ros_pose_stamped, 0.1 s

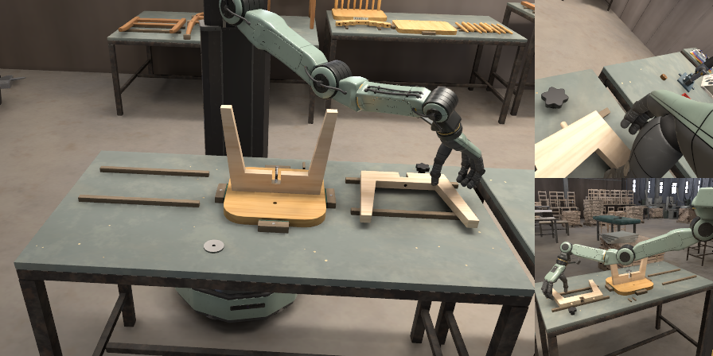R 611 536 67, 2 -11 -99, -16 98 -11, 72, tips 19 10 149, 27 102 150, 6 102 150, -16 103 146. Base. Camera 1761 -193 753, -86 15 -49, 16 99 2
pose: {position: {x: 0.6111, y: 0.5360, z: 0.0665}, orientation: {x: -0.080, y: 0.995, z: -0.054, w: 0.005}}
gripper: {position: 0.0724}
thumb: {thumb_x: 0.0194, thumb_y: 0.0104, thumb_z: 0.1486}
index: {index_x: 0.0275, index_y: 0.1020, index_z: 0.1498}
middle: {middle_x: 0.0056, middle_y: 0.1017, middle_z: 0.1497}
ring: {ring_x: -0.0165, ring_y: 0.1033, ring_z: 0.1457}
base: {forward: 0.0000, left: 0.0000, turn_left: 0.000}

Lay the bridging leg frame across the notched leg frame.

pose: {position: {x: 0.6112, y: 0.5361, z: 0.0503}, orientation: {x: -0.080, y: 0.995, z: -0.054, w: 0.004}}
gripper: {position: 0.0628}
thumb: {thumb_x: 0.0194, thumb_y: 0.0150, thumb_z: 0.1486}
index: {index_x: 0.0275, index_y: 0.0973, index_z: 0.1498}
middle: {middle_x: 0.0057, middle_y: 0.0971, middle_z: 0.1497}
ring: {ring_x: -0.0165, ring_y: 0.0984, ring_z: 0.1457}
base: {forward: -0.0001, left: 0.0000, turn_left: 0.000}
